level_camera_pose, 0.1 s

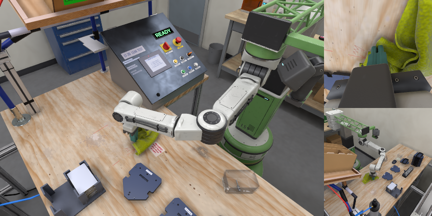R -127 759 569, -3 100 -6, 40 7 91, 3. Camera 1701, 1 70 72, 100 -1 0
R468690392497600494540507591003

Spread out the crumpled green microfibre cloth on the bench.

R468690391497600493540507591005
